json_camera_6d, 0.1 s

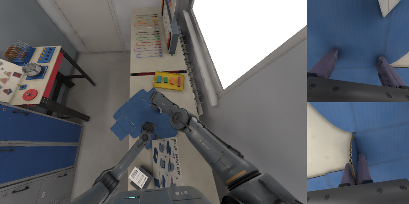R 24 63 954, -5 43 90, -68 65 -35, 7. L -37 241 882, -3 33 94, -83 51 -21, 86. Base. Head -4 67. Camera 924, 0 -39 -92
{"right": {"position": [0.024, 0.063, 0.954], "rotation": [0.734, 0.627, -0.261, -0.677, 0.649, -0.347], "gripper": 0.007}, "left": {"position": [-0.037, 0.241, 0.882], "rotation": [0.552, 0.792, -0.261, -0.833, 0.512, -0.209], "gripper": 0.086}, "base": [0.000, 0.000, 0.000], "head": [-0.072, 1.174]}

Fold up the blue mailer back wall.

{"right": {"position": [0.023, 0.062, 0.954], "rotation": [0.731, 0.631, -0.261, -0.680, 0.646, -0.346], "gripper": 0.000}, "left": {"position": [-0.037, 0.232, 0.868], "rotation": [0.510, 0.818, -0.266, -0.860, 0.474, -0.191], "gripper": 0.045}, "base": [0.000, 0.000, 0.000], "head": [-0.072, 1.174]}
